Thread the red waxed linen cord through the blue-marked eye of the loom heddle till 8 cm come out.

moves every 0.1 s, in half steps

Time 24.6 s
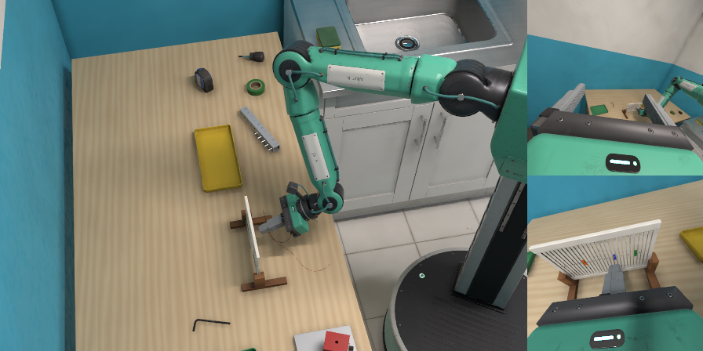C552 R493892508415550485483500599000e517786560 L620757381403508524524493597110e731823388

R508492502
R504492502
R502492502
hold
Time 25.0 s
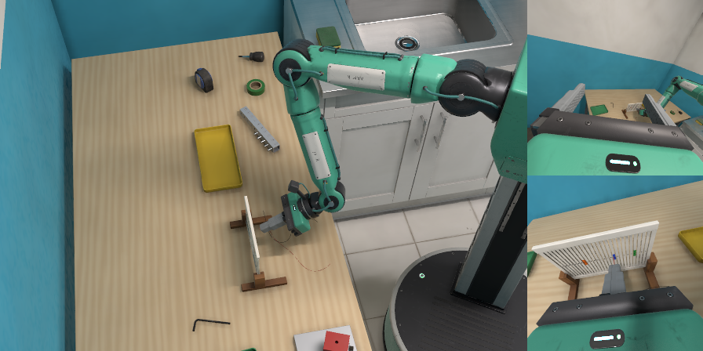C552 R493891508415550485483500599000e517785560 L620757381403508524524493597110e731823388

hold
hold
R500502502
R498504502
R498504500
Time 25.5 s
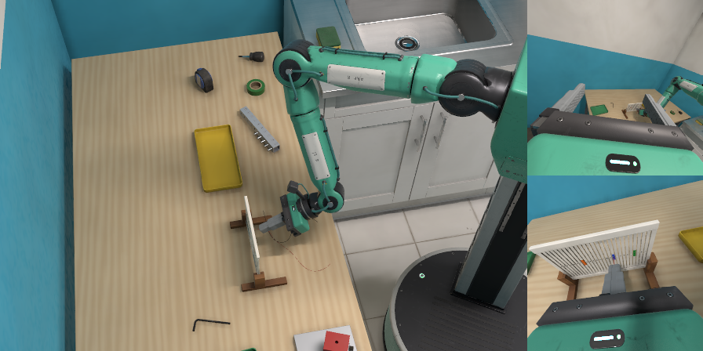C552 R493892508415550485483500599000e517785560 L620757381403508524524493597110e731823388

R498502500
R498500500
R498498500
R498498500
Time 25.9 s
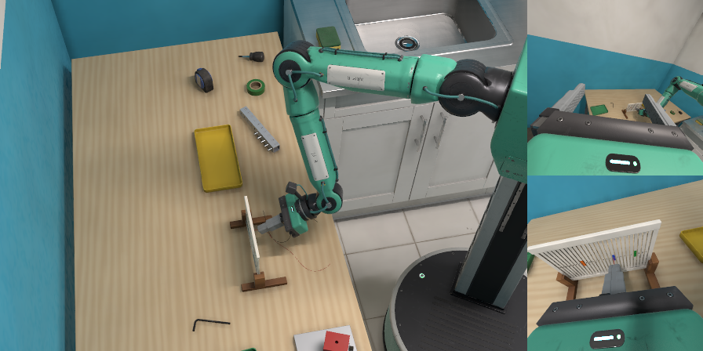C552 R492893508415550485483500599000e517786560 L620757381403508524524493597110e731823388

R496496500
hold
hold
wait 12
R498496500
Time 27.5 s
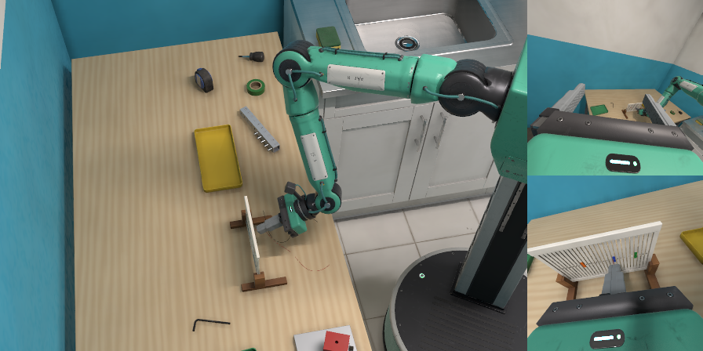C552 R491892508415550485483500599000e517785560 L620757381403508524524493597110e731823388

R496494500
R494494500
R492494500
R492492502
